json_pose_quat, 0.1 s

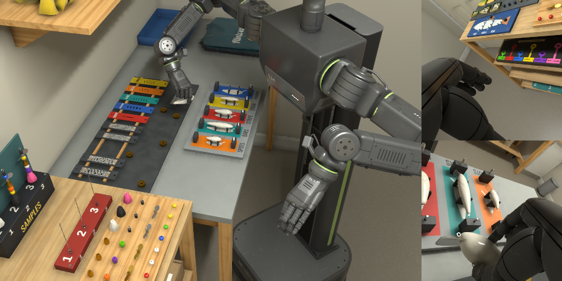R 282 -361 927, -2 1 -100, -7 100 1, 16, tips 12 18 104, 12 57 105, 5 37 52, -8 36 47, -18 35 43. L 381 389 1112, 0 0 -100, -99 -17 0, 81, tips 13 10 103, 18 -89 104, 3 -90 105, -11 -90 102, -24 -88 86. Base. Camera 882 887 1963, -36 -65 -67, -86 51 -2
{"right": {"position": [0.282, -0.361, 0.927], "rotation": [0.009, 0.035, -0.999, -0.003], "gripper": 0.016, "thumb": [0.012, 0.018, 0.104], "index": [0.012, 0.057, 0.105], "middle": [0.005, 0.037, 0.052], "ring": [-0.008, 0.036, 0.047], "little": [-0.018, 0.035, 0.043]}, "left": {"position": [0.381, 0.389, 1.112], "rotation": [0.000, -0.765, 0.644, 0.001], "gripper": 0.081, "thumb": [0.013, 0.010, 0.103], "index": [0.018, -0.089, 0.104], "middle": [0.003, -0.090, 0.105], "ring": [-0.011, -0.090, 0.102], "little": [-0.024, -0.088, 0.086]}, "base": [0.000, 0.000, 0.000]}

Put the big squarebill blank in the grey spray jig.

{"right": {"position": [0.220, -0.373, 0.924], "rotation": [0.013, -0.074, -0.997, 0.000], "gripper": 0.001, "thumb": [0.013, 0.031, 0.101], "index": [0.014, 0.045, 0.102], "ring": [-0.008, 0.036, 0.046]}, "left": {"position": [0.380, 0.389, 1.112], "rotation": [0.001, -0.765, 0.644, 0.002]}}
